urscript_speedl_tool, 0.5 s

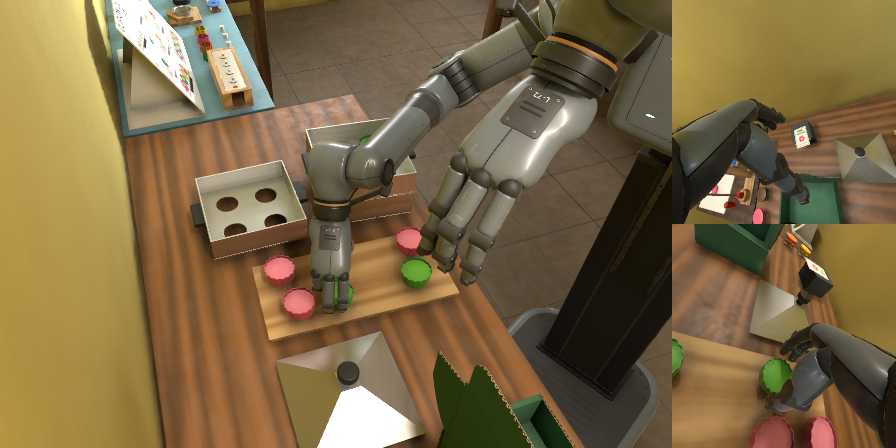R 4 781 597, 1 100 8, -10 8 -99, 65, tips 17 5 124, 27 87 125, 6 87 125, -13 40 66. L 132 369 362, 0 100 0, 72 0 70, 96, tips 17 13 122, 29 -106 123, 6 -107 125, -18 -107 121. Base. Camera 840, 0 72 69, 100 0 0

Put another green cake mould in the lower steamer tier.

speedl(in_tool([-0.002, 0.003, 0.032, 0.00, 0.00, 0.00]), a=5) # right
rq_move(82) # right
set_thumb([0.000, 0.000, 0.000]) # right
set_index([0.000, 0.000, 0.000]) # right
set_middle([0.000, 0.000, 0.000]) # right
set_ring([0.000, 0.000, 0.000]) # right
speedl(in_tool([0.000, 0.000, 0.000, 0.00, 0.00, 0.00]), a=5) # left
rq_move(0) # left
set_thumb([0.000, 0.000, 0.000]) # left
set_index([0.000, 0.000, 0.000]) # left
set_middle([0.000, 0.000, 0.000]) # left
set_ring([0.000, 0.000, 0.000]) # left
set_base([0.000, 0.000, 0.000])
